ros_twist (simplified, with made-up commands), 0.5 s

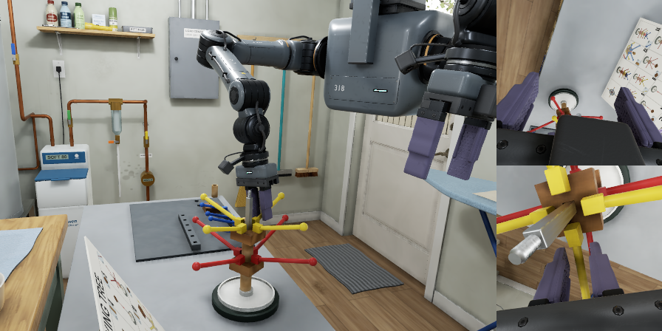R 447 -9 215, -4 19 -98, 15 -97 -19, 26. L 522 413 434, 12 -10 -99, 98 -15 14, 94. Base. Camera 1037 610 550, -64 -73 -24, -76 65 4

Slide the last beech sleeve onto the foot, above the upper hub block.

right_twist: {linear: {x: -0.012, y: -0.014, z: 0.058}, angular: {x: 0.00, y: 0.00, z: -0.02}}
right_gripper: {position: 0.026}
left_twist: {linear: {x: 0.000, y: 0.000, z: 0.000}, angular: {x: 0.00, y: 0.00, z: 0.00}}
left_gripper: {position: 0.094}
cmd_vel: {linear: {x: 0.000, y: 0.000}, angular: {z: 0.000}}
